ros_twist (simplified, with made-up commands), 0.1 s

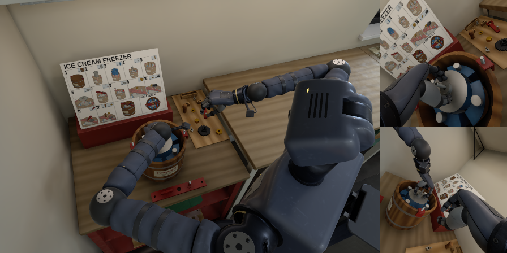R 450 -200 303, 35 24 -90, 74 52 43, 6, tips 15 32 125, 15 62 126, 6 44 74, -10 40 66, -22 39 59. L 560 -29 184, -1 0 -100, -87 50 1, 41, tips 15 -20 124, 24 -74 125, 7 -77 125, -10 -41 64, -22 -40 58. Base. Camera 105 395 1063, 36 -51 -78, -77 -64 6

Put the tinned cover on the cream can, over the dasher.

right_twist: {linear: {x: 0.000, y: 0.000, z: 0.000}, angular: {x: 0.00, y: 0.00, z: 0.00}}
right_gripper: {position: 0.006}
right_thumb: {thumb_x: 0.000, thumb_y: 0.000, thumb_z: 0.000}
right_index: {index_x: 0.000, index_y: 0.000, index_z: 0.000}
right_middle: {middle_x: 0.000, middle_y: 0.000, middle_z: 0.000}
right_ring: {ring_x: 0.000, ring_y: 0.000, ring_z: 0.000}
right_little: {little_x: 0.000, little_y: 0.000, little_z: 0.000}
left_twist: {linear: {x: 0.000, y: -0.001, z: 0.100}, angular: {x: 0.00, y: 0.00, z: 0.00}}
left_gripper: {position: 0.040}
left_thumb: {thumb_x: 0.000, thumb_y: 0.000, thumb_z: 0.000}
left_index: {index_x: 0.000, index_y: 0.000, index_z: 0.000}
left_middle: {middle_x: 0.000, middle_y: 0.000, middle_z: 0.000}
left_ring: {ring_x: 0.000, ring_y: 0.000, ring_z: 0.000}
left_little: {little_x: 0.000, little_y: 0.000, little_z: 0.000}
cmd_vel: {linear: {x: 0.000, y: 0.000}, angular: {z: 0.00}}
